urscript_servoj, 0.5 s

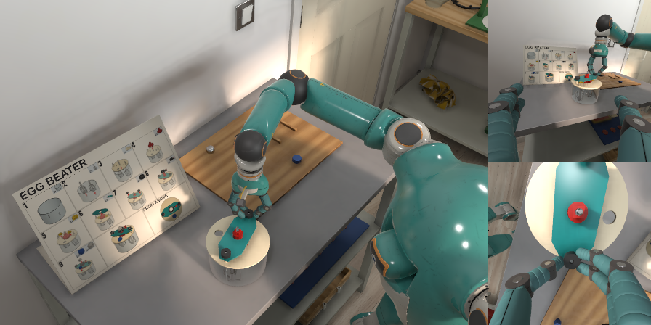R joints 94 69 -59 111 -81 98 -93, 449 -201 141, 0 0 -100, 92 -39 0, 16, tips 0 -16 145, 12 17 147, -12 17 147. L joints 24 41 18 117 -69 66 -135, 454 196 197, 36 -93 -7, -93 -37 0, 126, tips 0 75 145, 12 -74 147, -12 -74 147. Torso joints 448. Base. Camera 574 609 1170, -9 -69 -72, -99 14 0
servoj([1.6408, 1.2003, -1.0298, 1.9342, -1.4198, 1.7093, -1.6167]) # right
rq_move(223) # right
set_thumb([0.000, -0.016, 0.145]) # right
set_index([0.012, 0.017, 0.147]) # right
set_middle([-0.012, 0.017, 0.147]) # right
servoj([0.4244, 0.7132, 0.3080, 2.0390, -1.2091, 1.1542, -2.3603]) # left
rq_move(0) # left
set_thumb([0.000, 0.075, 0.145]) # left
set_index([0.012, -0.074, 0.147]) # left
set_middle([-0.012, -0.074, 0.147]) # left
set_torso([0.448])
set_base([0.000, 0.000, 0.0000])

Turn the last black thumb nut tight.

servoj([1.6867, 1.2086, -1.0867, 1.9304, -1.4056, 1.6755, -0.4513]) # right
rq_move(253) # right
set_thumb([0.000, -0.007, 0.142]) # right
set_index([0.012, 0.007, 0.143]) # right
set_middle([-0.012, 0.008, 0.143]) # right
servoj([0.4264, 0.7150, 0.3095, 2.0412, -1.2086, 1.1535, -2.3578]) # left
